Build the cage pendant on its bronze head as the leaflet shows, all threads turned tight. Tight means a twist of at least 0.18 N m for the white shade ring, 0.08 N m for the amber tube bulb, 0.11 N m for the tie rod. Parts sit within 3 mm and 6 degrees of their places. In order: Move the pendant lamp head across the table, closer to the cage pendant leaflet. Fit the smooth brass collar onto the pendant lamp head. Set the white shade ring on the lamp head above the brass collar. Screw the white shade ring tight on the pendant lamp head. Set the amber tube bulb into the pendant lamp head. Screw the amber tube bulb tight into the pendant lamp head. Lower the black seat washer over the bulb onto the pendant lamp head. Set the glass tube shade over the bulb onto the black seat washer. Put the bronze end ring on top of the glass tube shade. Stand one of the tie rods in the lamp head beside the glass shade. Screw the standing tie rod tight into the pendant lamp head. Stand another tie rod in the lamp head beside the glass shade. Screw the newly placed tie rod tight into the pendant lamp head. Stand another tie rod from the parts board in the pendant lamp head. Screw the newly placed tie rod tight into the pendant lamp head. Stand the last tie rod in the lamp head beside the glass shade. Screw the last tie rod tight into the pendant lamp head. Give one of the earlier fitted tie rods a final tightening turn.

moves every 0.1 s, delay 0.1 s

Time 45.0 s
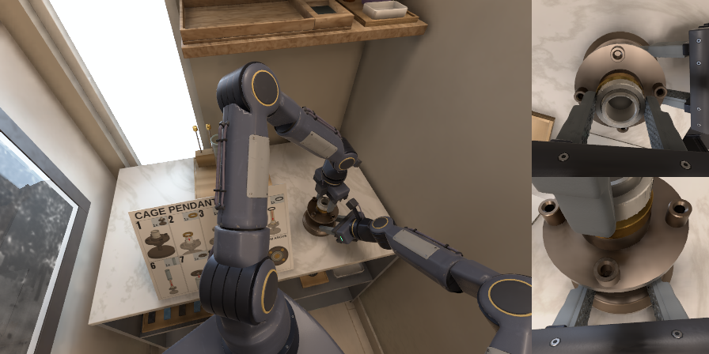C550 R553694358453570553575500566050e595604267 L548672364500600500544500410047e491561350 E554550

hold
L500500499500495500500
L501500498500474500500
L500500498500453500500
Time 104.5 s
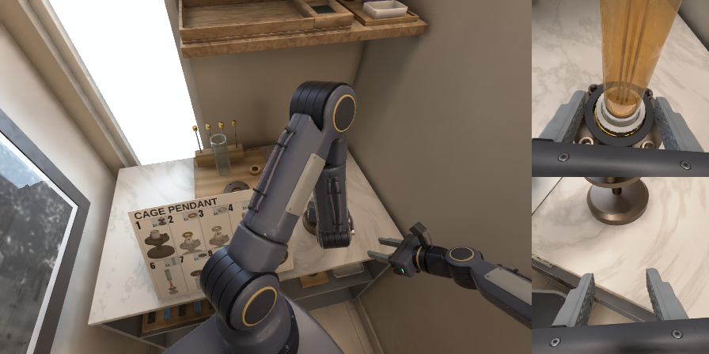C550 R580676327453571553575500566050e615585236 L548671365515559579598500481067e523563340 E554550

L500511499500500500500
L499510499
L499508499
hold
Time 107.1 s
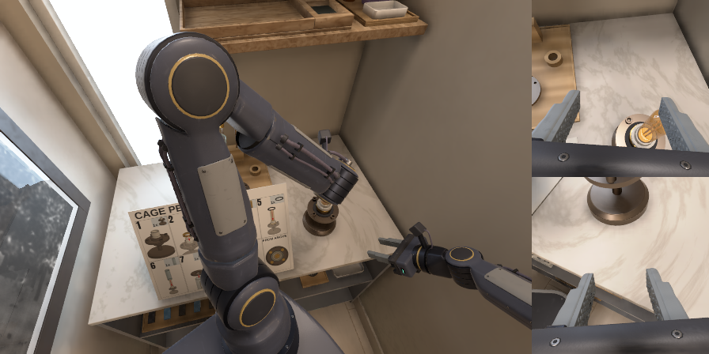C550 R580676327453571553575500566050e615585236 L529629369502570572600500498076e472534309 E554550

L450508529489487500500
L452508528489487499500
L451508527489487498500
L450509527490487498500
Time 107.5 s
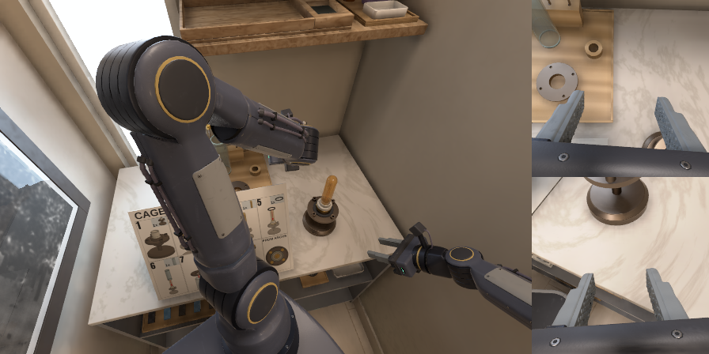C550 R580676327453571553575500566050e615585236 L508633382490581557599500517070e470534308 E554550

L452509527490488497500
L452508528490488497500
L451508529490488496500
L454508528490489496500
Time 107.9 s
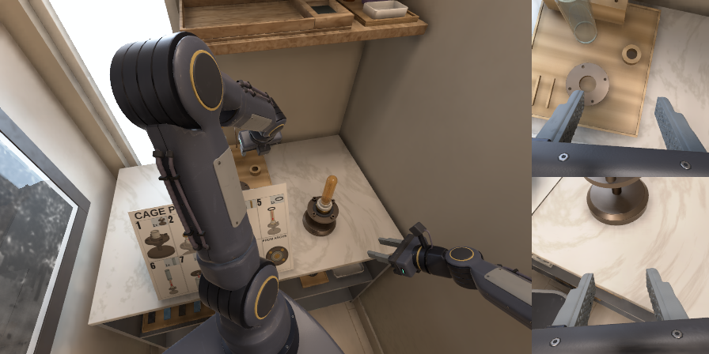C550 R580676327453571553575500566050e615585236 L489637394485589543594500533070e473535313 E554550

L454510531491490496500
L457512534493491497500
L461514537495493497500
L465515538497495498500
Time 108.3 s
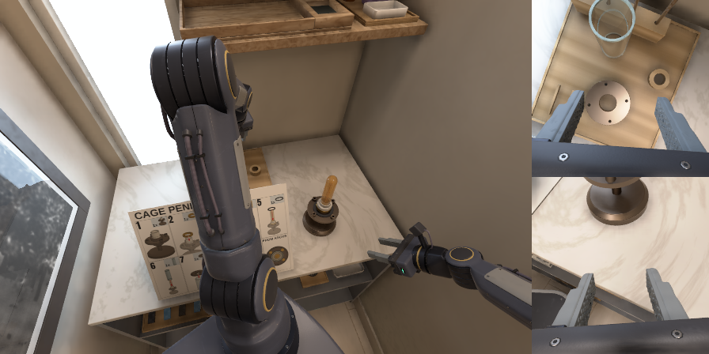C550 R580676327453571553575500566050e615585236 L467643410484595527587500549070e476545332 E554550

L473513532
L483509523
L491503512
hold
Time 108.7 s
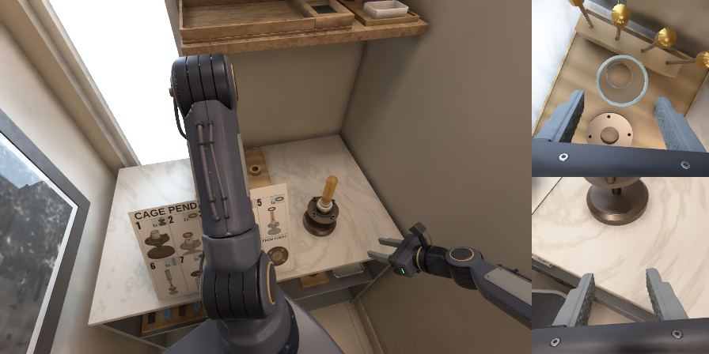C550 R580676327453571553575500566050e615585235 L457648424485596524586500552070e475553341 E554550

hold
hold
L500499499
hold
L500504500
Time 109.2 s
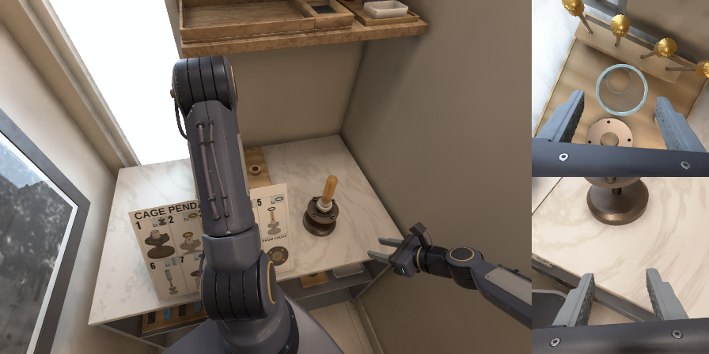C550 R580676327453571553575500566050e615585236 L457648424485596525586500552070e475553341 E554550

L499514502
L497523505
L496529507
L496527506
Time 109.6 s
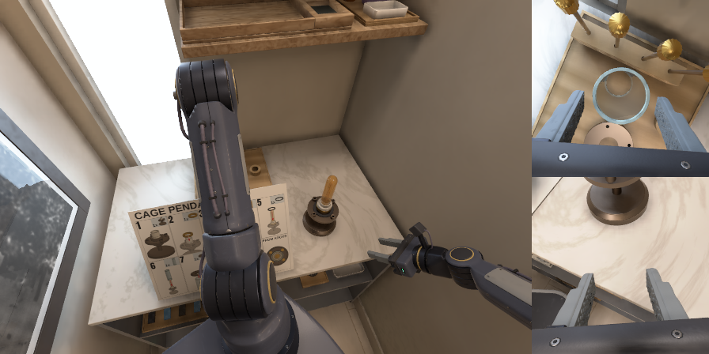C550 R580676327453571553575500566050e615585236 L456656426485596525586500552070e474559346 E554550

L496522504
L498512502
L499504500
hold
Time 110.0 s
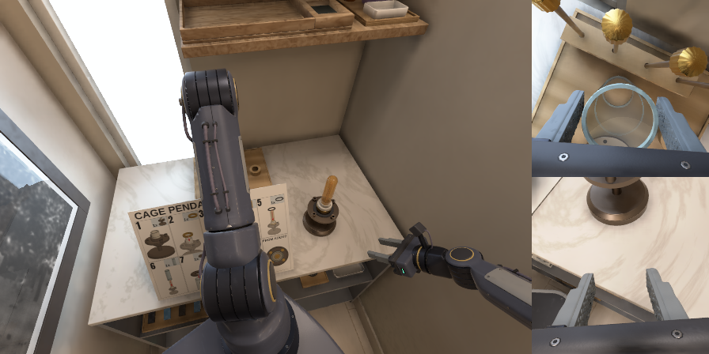C550 R580676327453571553575500566050e615585235 L455664428485596525586500552070e474563350 E554550

hold
hold
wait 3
L500498499500500499497
hold
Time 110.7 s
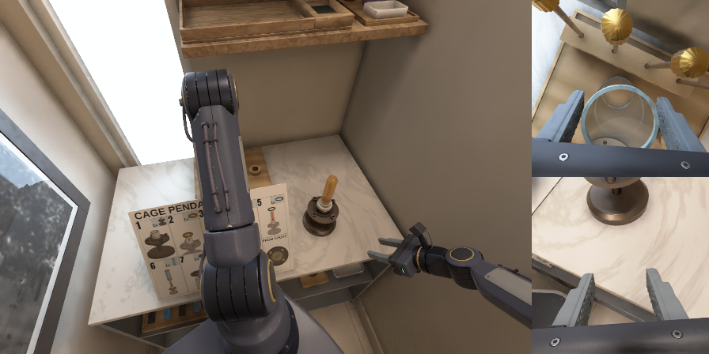C550 R580676327453571553575500566050e615585236 L455664428485596525586500551070e474563350 E554550

L499499498500500500500
L500499498500500500497
hold
L500498499500500500497
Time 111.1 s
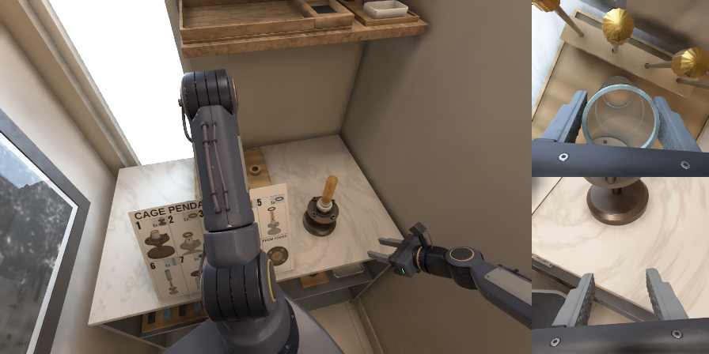C550 R580676327453571553575500566050e615585236 L455664428485596525586500551064e473563350 E554550

hold
L500499499500500500497
hold
L500499499500500500497
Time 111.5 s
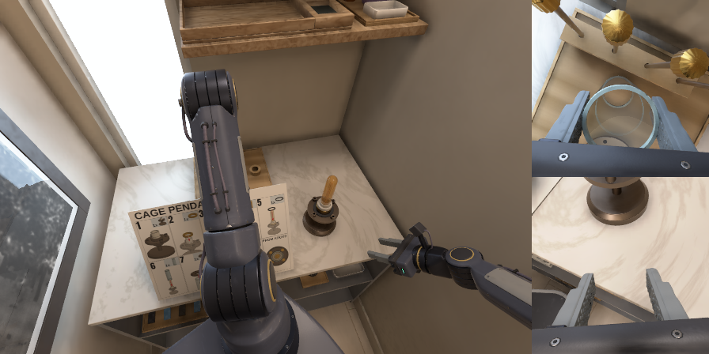C550 R580676327453571553575500566050e615585236 L455664428485596524586500551059e474563350 E554550

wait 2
L502495496
L505487491501500500500
L513479480
L525476466500499500500
